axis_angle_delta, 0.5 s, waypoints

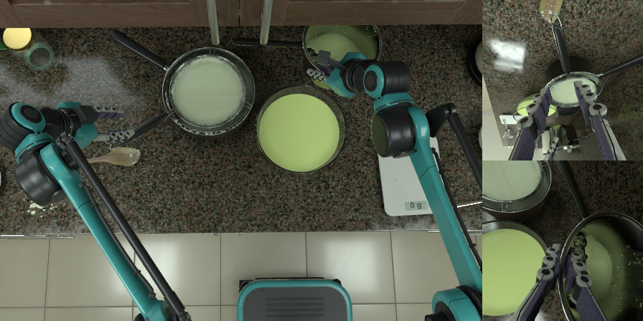R 829 37 1139, 42 34 -84, 78 -61 15, 8. L 693 487 1170, 26 -43 -87, 86 51 0, 40. Camera 424 223 2126, 19 -1 -98, -1 -100 0

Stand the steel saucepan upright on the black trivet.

right position: 6.0 -3.5 -7.3; rotation: -0.51 -0.86 -0.05 3.9; gripper: 0.0
left position: -0.1 0.0 0.0
